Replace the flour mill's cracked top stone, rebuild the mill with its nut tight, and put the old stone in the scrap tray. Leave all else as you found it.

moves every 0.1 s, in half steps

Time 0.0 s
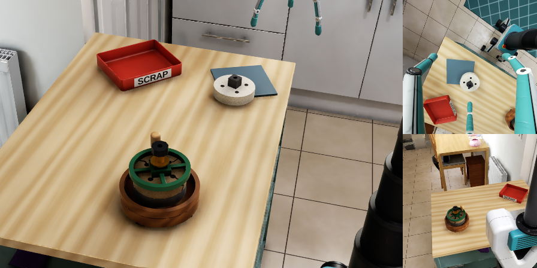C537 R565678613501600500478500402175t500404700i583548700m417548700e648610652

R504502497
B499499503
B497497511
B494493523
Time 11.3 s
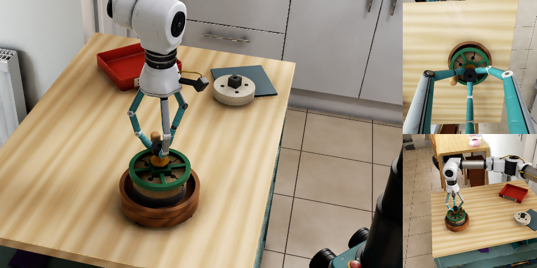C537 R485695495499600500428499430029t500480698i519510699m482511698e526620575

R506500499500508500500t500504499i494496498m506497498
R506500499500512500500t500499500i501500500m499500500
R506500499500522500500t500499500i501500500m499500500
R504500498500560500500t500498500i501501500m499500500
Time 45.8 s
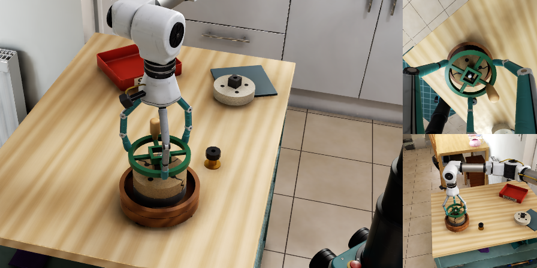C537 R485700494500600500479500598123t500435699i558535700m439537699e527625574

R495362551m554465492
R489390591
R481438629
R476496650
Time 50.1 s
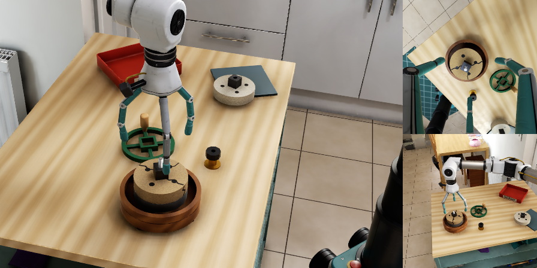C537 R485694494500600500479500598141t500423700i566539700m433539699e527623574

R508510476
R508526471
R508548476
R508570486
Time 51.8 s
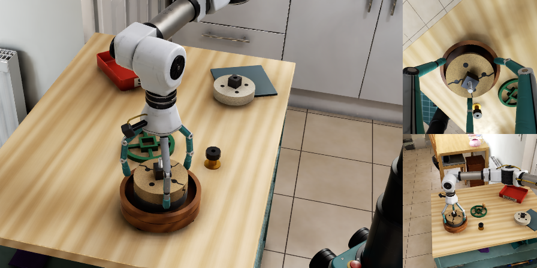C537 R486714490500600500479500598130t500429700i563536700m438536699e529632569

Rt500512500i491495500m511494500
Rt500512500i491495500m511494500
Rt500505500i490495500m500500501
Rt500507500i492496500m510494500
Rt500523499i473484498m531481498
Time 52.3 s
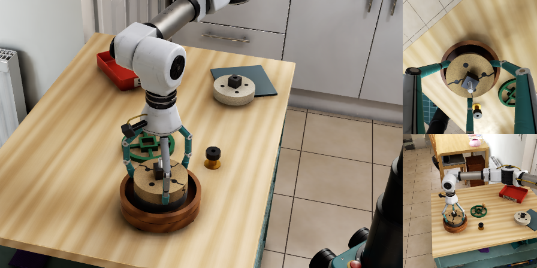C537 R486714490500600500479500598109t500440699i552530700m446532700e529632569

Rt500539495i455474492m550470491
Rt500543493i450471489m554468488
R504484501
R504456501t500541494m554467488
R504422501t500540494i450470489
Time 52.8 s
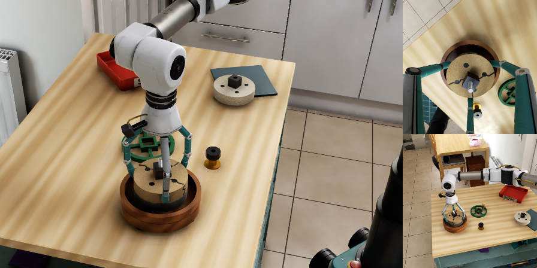C537 R486714490500600501479499598108t500442699i552530700m447533700e529631569

R506388499i450471489m553466488
R506362499
R506354502
R503348517500502500500
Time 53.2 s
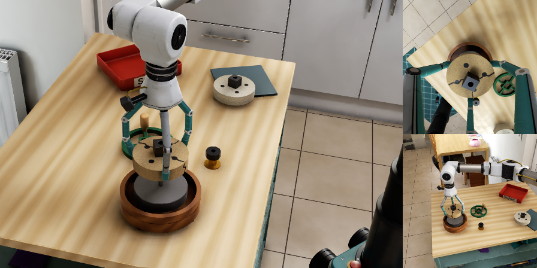C537 R486696490499600500479500598108t500442699i552531700m447533700e527624571

R501344540
R497354576500504500500
R490378616m552465488
R485416647501504498500
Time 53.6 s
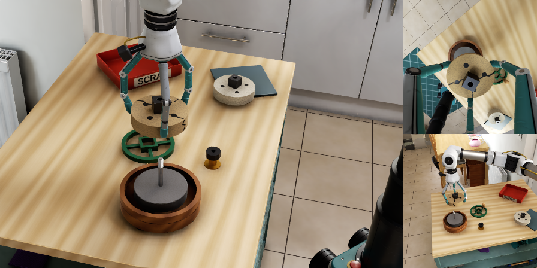C537 R484675499499600500480500598107t500442699i551531700m447532700e526614579

R481454666501506498500
R480482675
R480506678501506498500
R480522678501506498500
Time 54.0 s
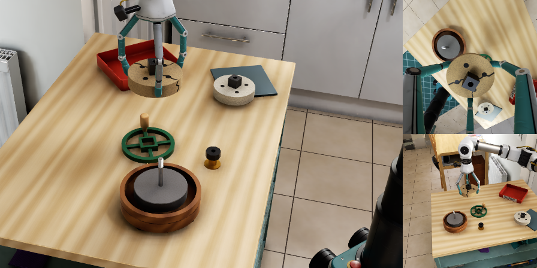C537 R481670525500600500483500599107t500442699i551531700m446532700e528613601

R481534676502506501500
R481542674502506501500
R482548672502506501500
R482554669501506498500
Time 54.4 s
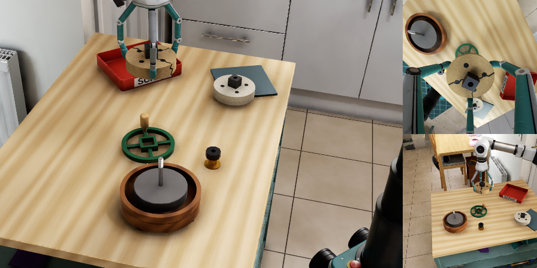C537 R477677553499600500486500599107t500442699i551531700m446532700e535615622

R482558669501506498500
R481562666501506498500
R481566666502506501500
R482568665502506501500
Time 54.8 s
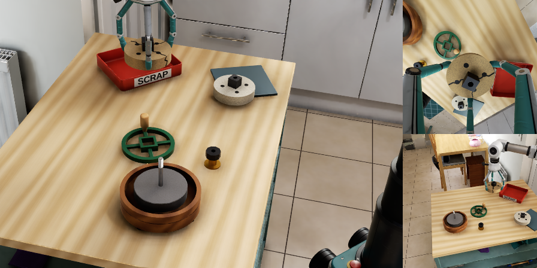C537 R473687578500600500489500599107t500442699i551531700m446532700e544616637

R482572665502506501500
R482572662500506500500i450471489m552464488
R482576662500506500500
R482578662502506501500
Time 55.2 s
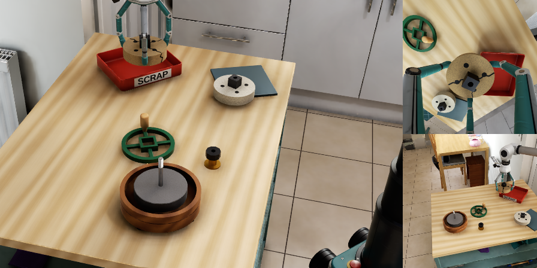C537 R470700604501600500492500600107t500442699i551531700m446532700e552616646

R483580660
R486574645502504501500m552465488
R488562622502504501500
R494542587
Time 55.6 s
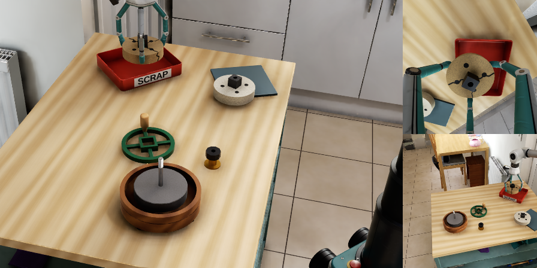C537 R467712627501600500495500600108t500442699i551531700m446532700e555617649

R498522550
hold
hold
hold
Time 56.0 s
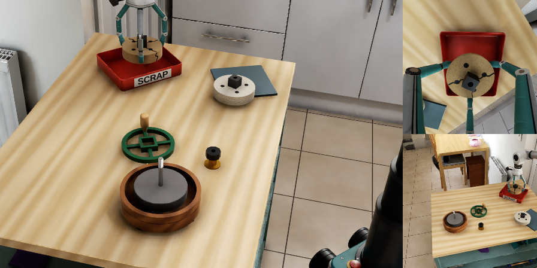C537 R466716633501600500495500600108t500442699i551531700m446532700e555618649

hold
R497504498
R491520499e457532450
R491544499
R494560501
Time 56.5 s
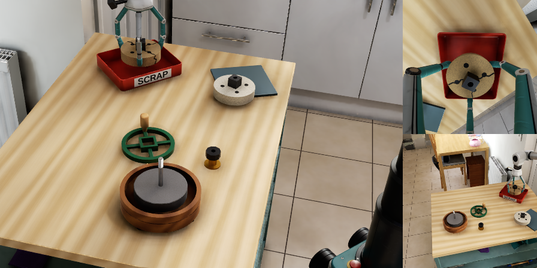C537 R465720634501600500495500600108t500442699i551531700m446532700e554619647

R500558500
R506546499
R506526499
hold
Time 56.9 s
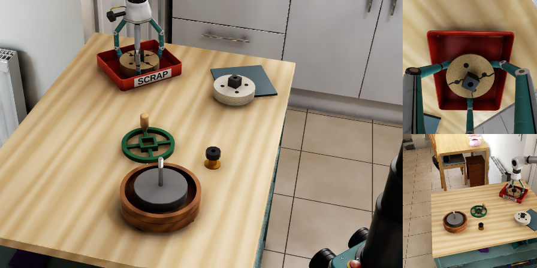C537 R464728634501600500495500600108t500442699i551531700m446532700e552622645

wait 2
Rt499540494i452470489m552466488
hold
R506500499t499531497i463477494m540474494
R506498499t500510500i487492500m514491500
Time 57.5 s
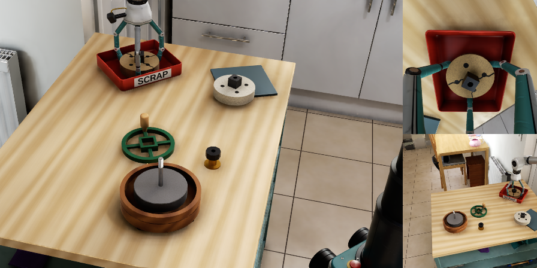C537 R464729634500600501495499600108t500442699i551531700m446532700e551622645

R507496497t500499500i500501500m499500500
Rt500499500i501501500m499501500
R507490497t500499500i501501500m499501500
R506466499t500498500i501501500m498501500
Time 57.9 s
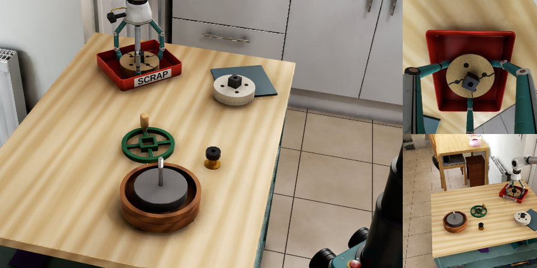C537 R464729634500600500495500600113t500439699i553533700m444533700e551622645

R507434497499500502500t500494500i504502500m495502500
R515396493t500492500i506502500
R529370487t500495501i504501500m498501500
R561366473m501499500
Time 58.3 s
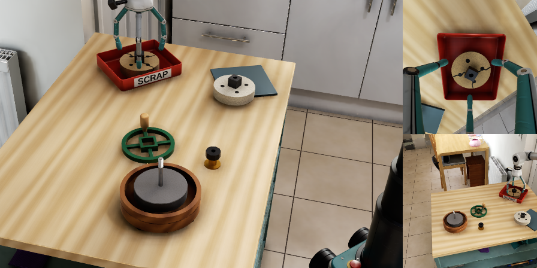C537 R465716633499600500495500600125t500431699i559535700m439535700e555617649

R598380457t500501500i500499500m502499500
R631412444m502499500
R653442435
R666476427
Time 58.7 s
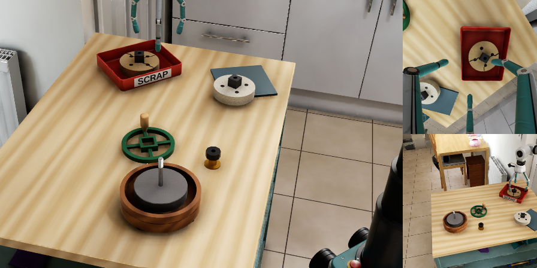C537 R481700626498600500495499600123t500432699i559534700m441534700e567608660

R671500423
R672520422e551478529
R673532425
R670544425
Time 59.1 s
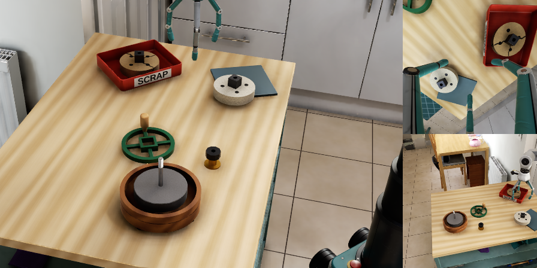C537 R506701615498600501495499600123t500432699i559534700m441534700e579602666

R665550429
R644548436
R616542448
R576528466
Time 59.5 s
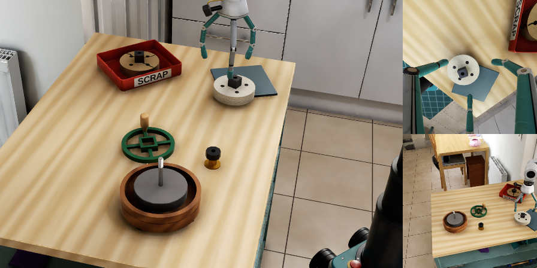C537 R529709605498600501495499600123t500432699i559534700m441534700e583599668

hold
hold
hold
hold
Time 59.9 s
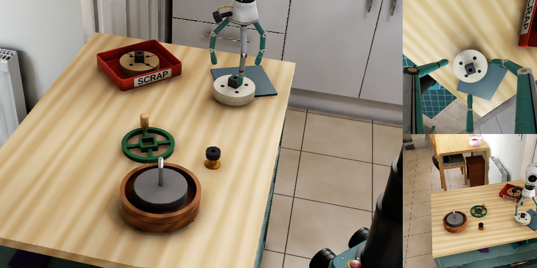C537 R533711603499600500495500600123t500432699i559534700m441534700e583599668

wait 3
R502500497
R502500494
hold
hold
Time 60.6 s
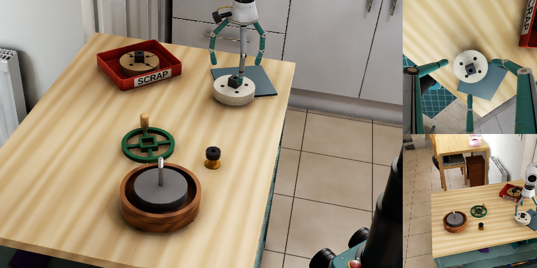C537 R533711602499600500495500600123t500432699i559534700m441534700e583599668

hold
hold
R502522497t500494500i505503500m495503500
R499544494t500491500i508505500m492504500
R499572494
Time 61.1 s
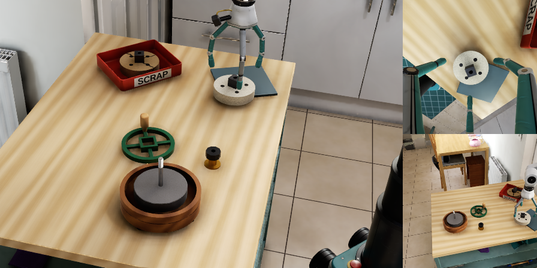C537 R533714602499600500495500600137t500425699i565537700m435537700e581600667

R499586494m497502500
R501582498
R504568498
R506544499
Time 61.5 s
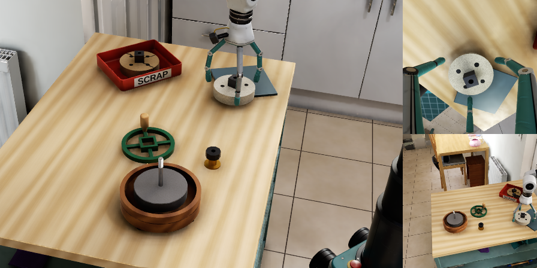C537 R532725602500600500495500600140t500424699i566538700m434538700e576604665

hold
hold
R504502498
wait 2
Rt500506500i496498500m504497500
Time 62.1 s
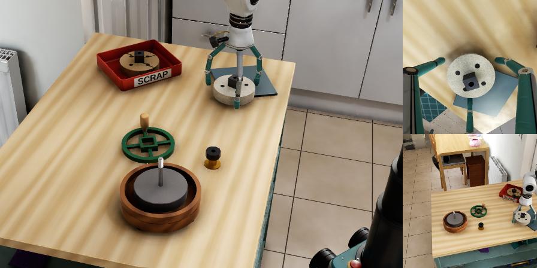C537 R532728602499600500495500600140t500424699i566538700m434538700e575604664

Rt500512500i492495500m509495500
Rt500513500i491495500m510494500
Rt500513500i491494500m510494500
Rt500511500i491494500m510494500
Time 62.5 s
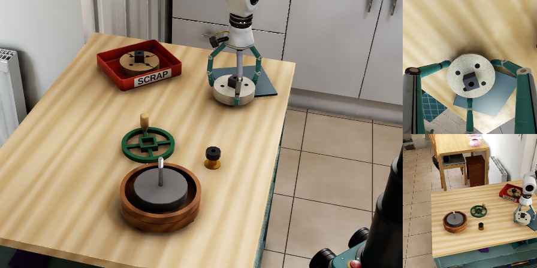C537 R532728602499600500495500600113t500441699i555532700m443533699e575604664

Rt500506500i490494500m499500500
Rt500507500m510495500
Rt500523498i472484498m531483498
Rt500538494i454474492m551471492
Rt500542493i448470489m555469489
R502486494500502500500i448470489
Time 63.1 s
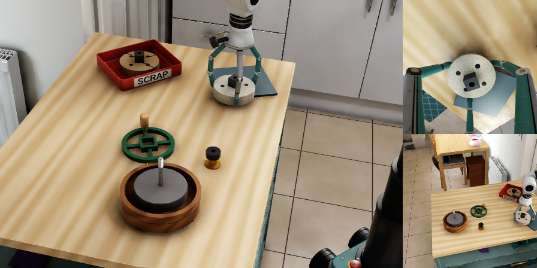C537 R532728602499600500495500600107t500445699i553531700m445532699e574605664

R499460487500504500500
R488434459500508500500i447470488
R471412417500512500500t500539493m554468488
R456402377500518500500
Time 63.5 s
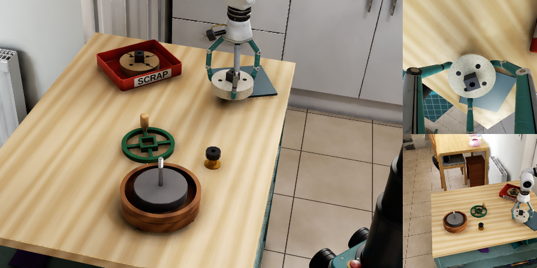C537 R529719595499600500500500600107t500446698i553532700m445533699e574605664

R444408349500522500500
R438416337500526500500
R436426333500530500500
R435432330500532500500e380558376
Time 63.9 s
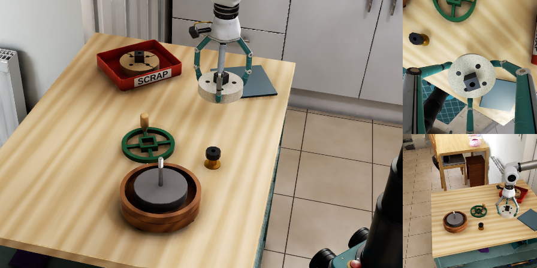C537 R519707571500600500514500599107t500446698i553532700m445533699e558614653

R436438328500532500500e385548365
R435442327502532501500e392538356
R435446327502534501500e402532346
R433448326500534503500e414526342
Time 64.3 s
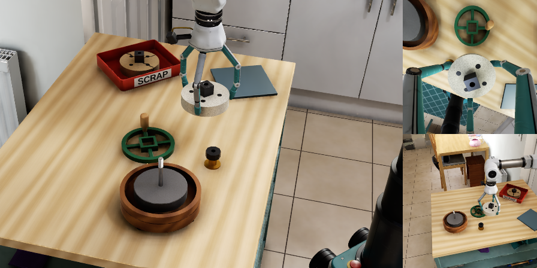C537 R508699545500600500531500595107t500446698i553532700m445533699e541621631

R434452324499534502500e426518339
R434454324499534502500e436510328
R434458324499532502500e448504322
R434464324500530503500i446471488m555468488e462502317
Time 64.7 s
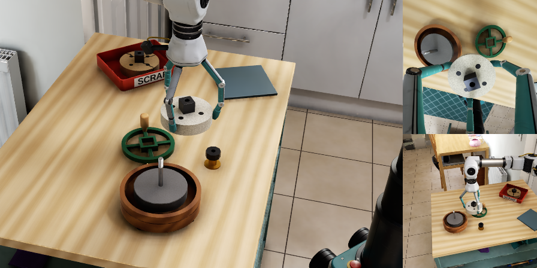C537 R497693518501600500548500588107t500446698i553532700m445533699e530623605

R434470324500528503500e475496312
R440482341500524503500e488494321
R451496366499522502500t500538494m555469489e499496347
R468506408499516502500
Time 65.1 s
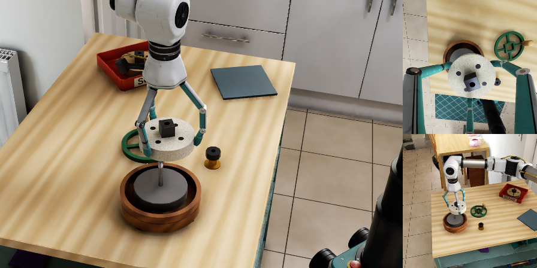C537 R487692494501600501559499581107t500446698i553532700m445533699e526621577

R483506448
hold
hold
hold
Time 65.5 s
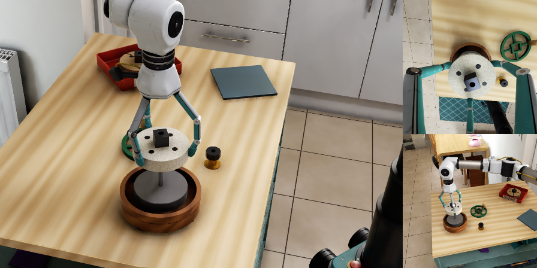C537 R485693490500600500561500579107t500446698i553532700m445533699e527621570

R504494501
hold
R506500499
R504512498
R502532497
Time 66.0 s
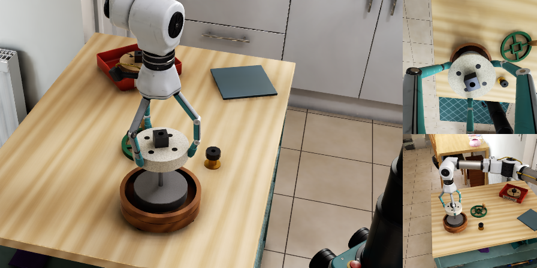C537 R485694490500600500561500579107t500446698i553532700m445533699e527622570

R502552497
R504568498
R504582501i446471488m555471489
R504582501
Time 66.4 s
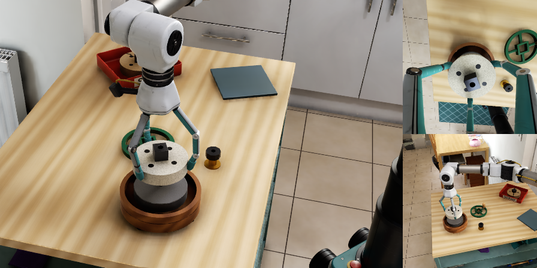C537 R485702490500600500561500579107t500446698i553532700m445533699e528626569

R504574501
R504554501
R504530501
hold
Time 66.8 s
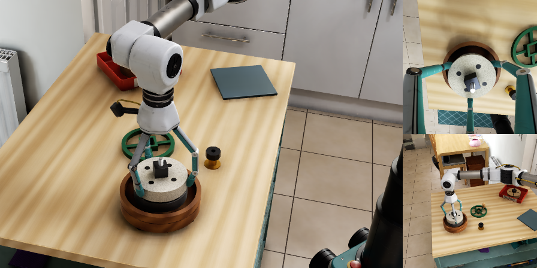C537 R485714489500600500561500579107t500446698i553532700m445533699e529631568

hold
R504498501
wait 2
R504500501t500519499i472485498m529485499
Rt500501500i500500501m500500501
R504498501t500499500i501500500m499500500
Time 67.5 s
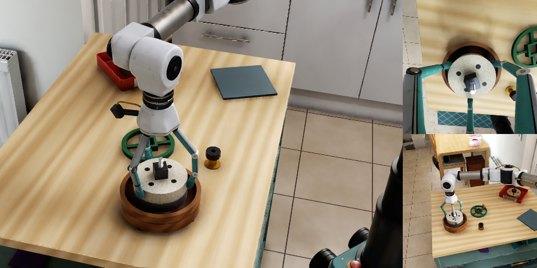C537 R485714490500600500561500579109t500445699i553533700m444534700e529631568

R504492501t500499500i501501500m499500500
R504466501t500499500i501501500m499500500
R504434501t500498500i502501500m499501500
R505396504500494500500t500487500i507503500m494504500
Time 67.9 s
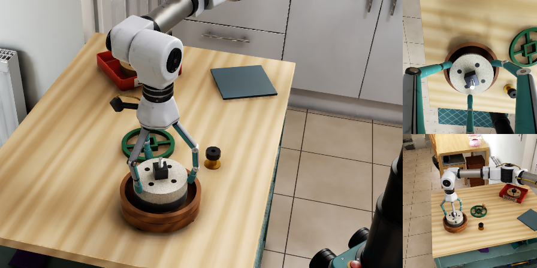C537 R484711490500600500561500579114t500443699i556534700m441535700e528629568

R503376512500486500500t500482501i512505500m488507500
R499378539500470500500t500482501i515507500m486507500
R493400571500458500500t500485500i515507499m486507499
R485452613500446500500i508504500m493503500
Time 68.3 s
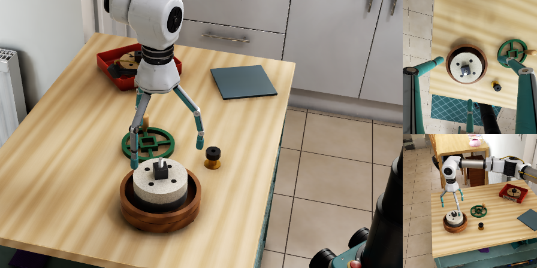C537 R484693494500600500551500586154t500420700i573542700m425543700e526621574

R480504644500438500500i502501500m499501500
R479554660503432500500t500499500i498499500m503498500
R478582661503430500500i497499500m504498500
R478598657503430500500
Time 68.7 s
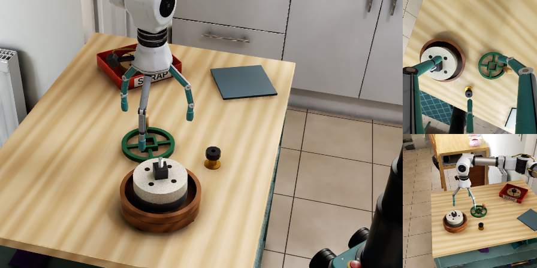C537 R479698520499600500515500599157t500416699i573543700m426543700e527622594

R480602648500434500500m501499500
R484592629500442500500
R488574605500450500500
R494548567500466500500
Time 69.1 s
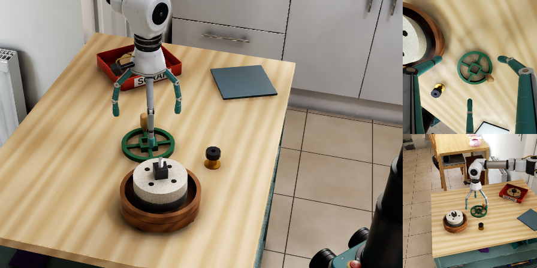C537 R476712539500600500484500599156t500416699i573543700m427542700e532626609

R499526536
hold
hold
hold
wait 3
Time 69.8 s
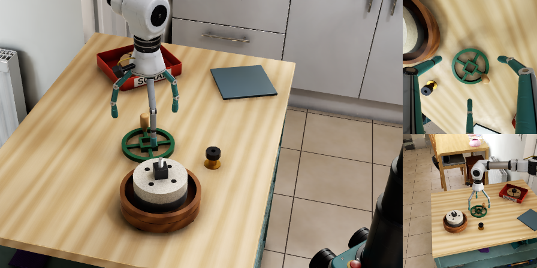C537 R476714542500600500479500598156t500416699i573543700m427542700e533627612

R504520498
R506542499
R506570499
R503584500
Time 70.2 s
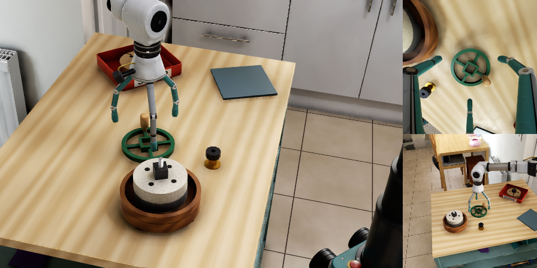C537 R476719542500600500479500598156t500416699i573543700m427542700e533629612

R503580500
R503566500
R506542499
R506522499
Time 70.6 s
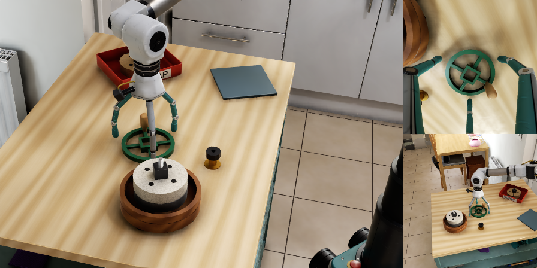C537 R476730543500600500479500598156t500416699i573543700m427542700e533633609

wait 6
R506498499
hold
hold
R504498501
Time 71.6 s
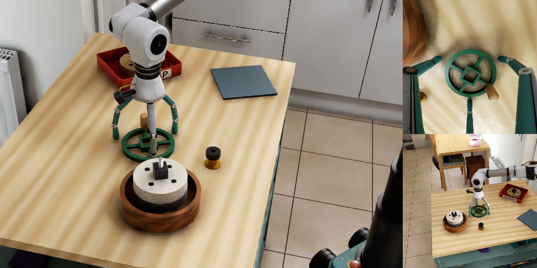C537 R476731542500600500479500598156t500416699i573543700m427542700e533634610

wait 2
Rt500507501i496497500m505497500
R504498498t500512501i491494500m510495500
Rt500512500i491494500m510494500
Rt500510500i491494500m510494500
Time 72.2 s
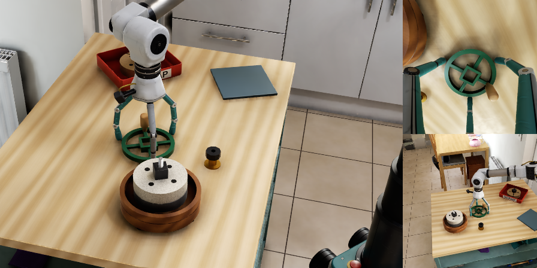C537 R476731543500600500479500598135t500427700i565537700m436537700e533634610

Rt500511500i490495500m510494500
Rt500499500i491495500m500501500
Rt500514500i482490501m519489501
Rt500530499i463478498m540477498
Rt500544496i448470493m556467492
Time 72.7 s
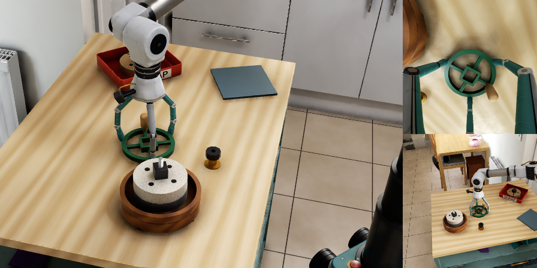C537 R476731543500600500479500598125t500433699i559534700m439536699e533634610

hold
R504480498i448470492m555466491
R506448492m555465491
R509406474m555464491
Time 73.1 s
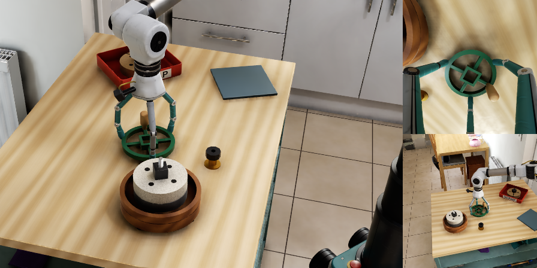C537 R476728542500600500479500598123t500434699i559535700m440537699e533633610

R515368444
R520348414t500540497i447469493m554464492
R525346387
R529356368
